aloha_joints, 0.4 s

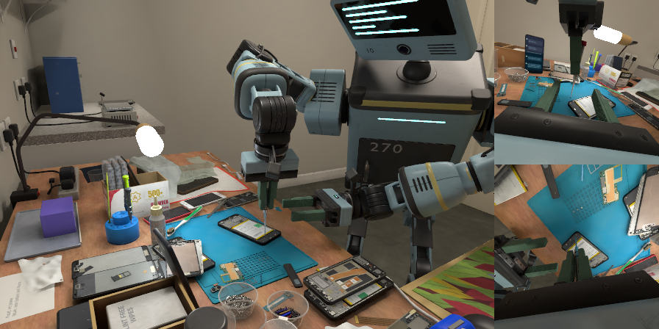R joints -24 146 46 83 -59 83 0, 562 -303 862, -18 -11 -98, 55 -83 -1, 8. L joints 120 -4 -118 89 -37 -44 -48, 522 -253 836, 51 -86 0, -86 -51 0, 60. Torso joints 286. Camera 1232 -104 1169, -90 -33 -30, -34 94 0
[2.092, -0.077, -2.054, 1.546, -0.649, -0.764, -0.841, 0.55, -0.419, 2.542, 0.801, 1.454, -1.037, 1.445, -0.001, 0.07, 0.286]

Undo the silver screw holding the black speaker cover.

[2.092, -0.076, -2.054, 1.546, -0.651, -0.764, -0.840, 0.55, -0.483, 2.471, 0.903, 1.421, -1.046, 1.495, 0.377, 0.00, 0.286]
